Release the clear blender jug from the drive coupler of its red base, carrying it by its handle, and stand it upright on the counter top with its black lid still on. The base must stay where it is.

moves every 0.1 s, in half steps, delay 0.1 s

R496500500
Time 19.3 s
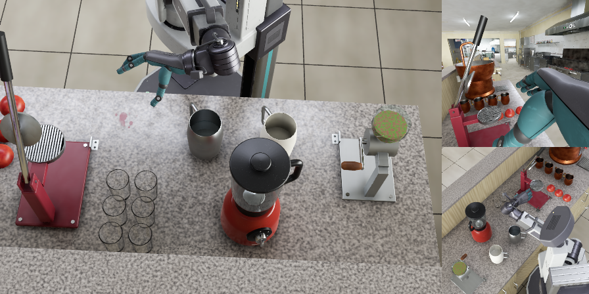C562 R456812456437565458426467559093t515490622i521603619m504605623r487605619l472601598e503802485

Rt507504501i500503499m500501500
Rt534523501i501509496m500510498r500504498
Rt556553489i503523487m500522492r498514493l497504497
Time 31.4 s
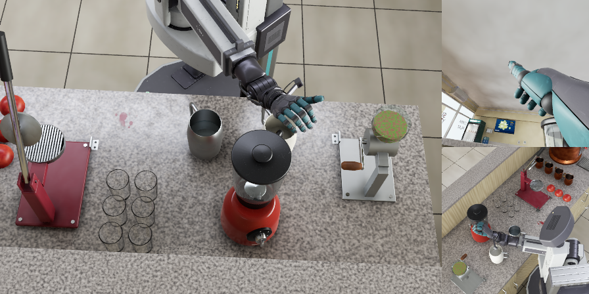C562 R566822434562505422479405478000t565595580i523566604m504568610r488564605l470558592e525848499

R481494522493516467500
R479492523495518465500
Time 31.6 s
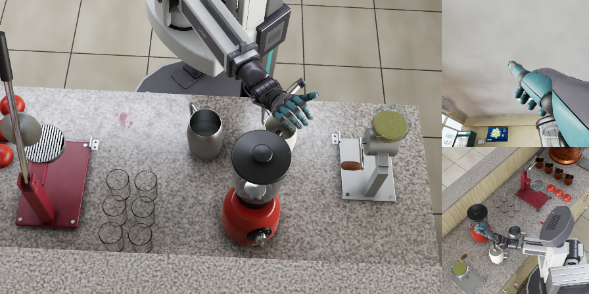C562 R564821436558494419466408483000t565595580i523566604m504568610r488564605l470558592e528851500

R481496522498518466500
R479498520503518467500
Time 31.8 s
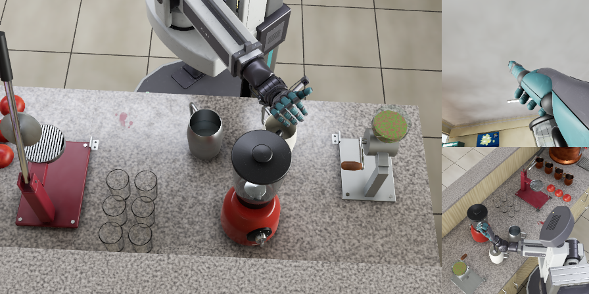C562 R561820438551485415453413488000t565595580i523566604m504568610r488564605l470558592e532853503

R478500518506518468500
R480504517506518468500
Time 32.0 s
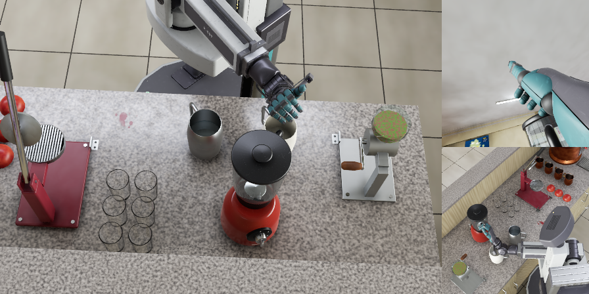C562 R559820440542480412442419490000t565595580i523566604m504568610r488564605l470558592e536854505

R483508515508518467500
R484510512509518466500
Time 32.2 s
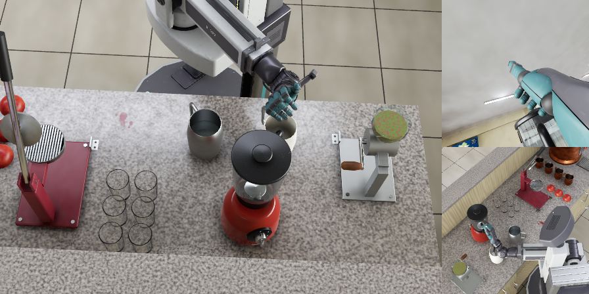C562 R556821442531478408430429493000t565595580i523566604m504568610r488564605l470558592e542854508

R485514510509520469500
R486516509509520469500
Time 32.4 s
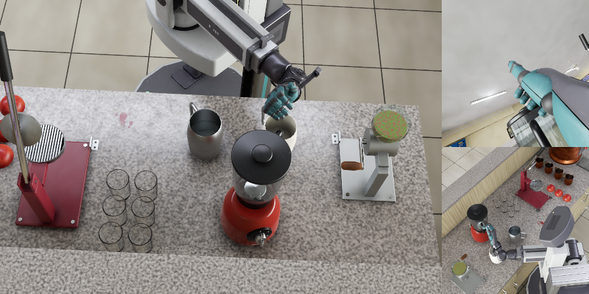C562 R554822443524478406423436495000t565595580i523566604m504568610r488564605l470558592e544853509

R487518506508518467500
R488520503506520468500
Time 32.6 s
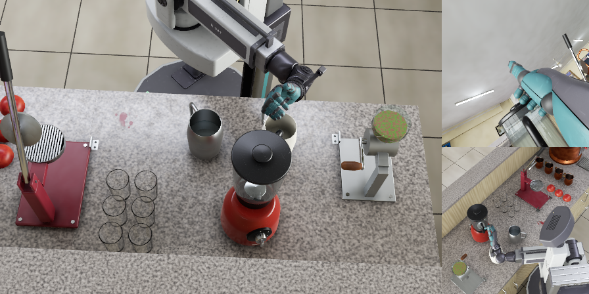C562 R552824444514479403416446500000t565595580i523566604m504568610r488564605l470558592e549853509

R489522502505520471500
R490522499505520471500
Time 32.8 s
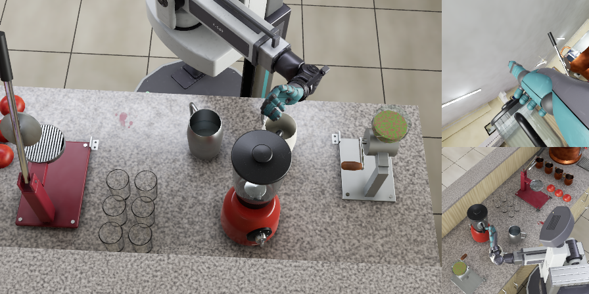C562 R551827444504480402410456505000t565595580i523566604m504568610r488564605l470558592e553852509

R491522501504518472500
R493520500503518475500
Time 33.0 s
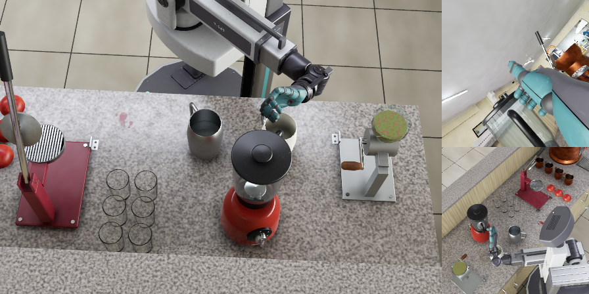C562 R550830444495482402407466511000t565595580i523566604m504568610r488564605l470558592e558851507

R493518500502516477500
R493518500502514477500
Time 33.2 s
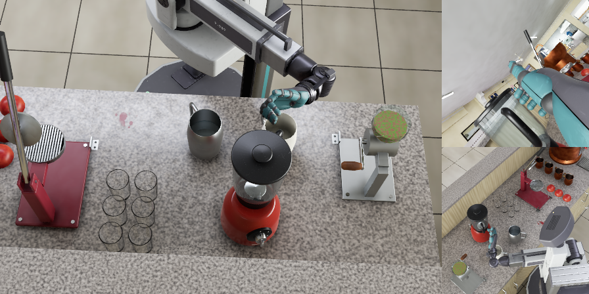C562 R549832445487484402405475517000t565595580i523566604m504568610r488564605l470558592e562851505

R491518501503514479500
R493516500503514482500
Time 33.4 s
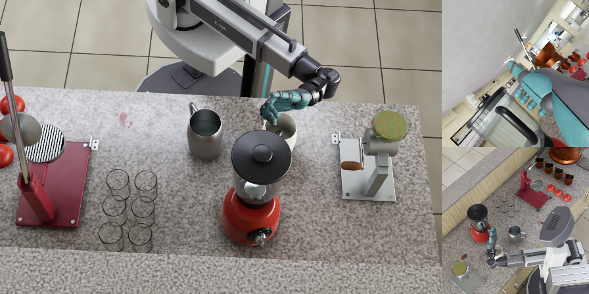C562 R548835445480487403404483522000t565595580i523566604m504568610r488564605l470558592e565850503

R493514500503512482500
R493514500503510482500
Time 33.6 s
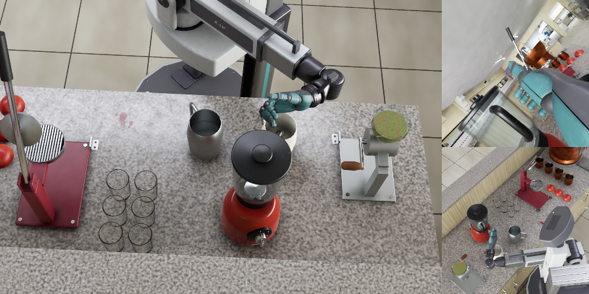C562 R547837445474489404404489527000t565595580i523566604m504568610r488564605l470558592e567849502

R493514500503508486500
R496510500503508489500
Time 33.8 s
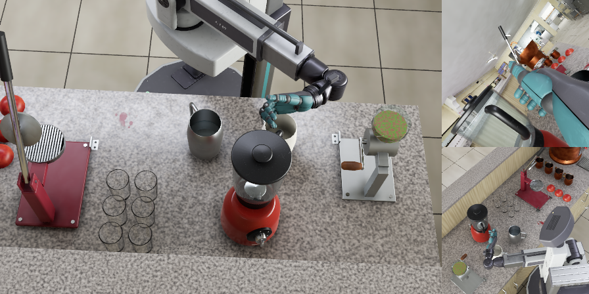C562 R547839445469493405405497531000t565595580i523566604m504568610r488564605l470558592e569848500

R497506499
R497500499501502497500
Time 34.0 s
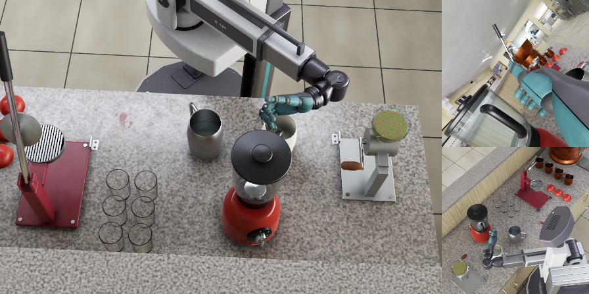C562 R546840445467494406406499533000t565595580i523566604m504568610r488564605l470558592e570847499

hold
hold
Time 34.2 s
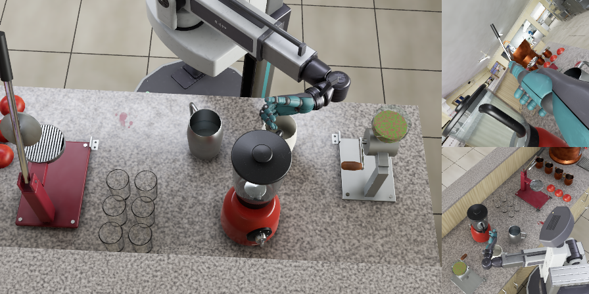C562 R546840445466495406406500534000t565595580i523566604m504568610r488564605l470558592e570847499

R496496498
R500492496
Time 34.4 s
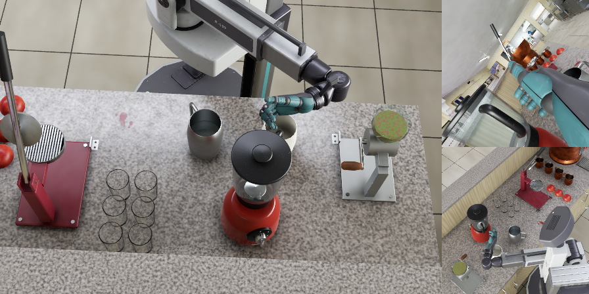C562 R546840445466495406406500534000t565595580i523566604m504568610r488564605l470558592e570847499

R500486493500502500500
R499484491500504500500
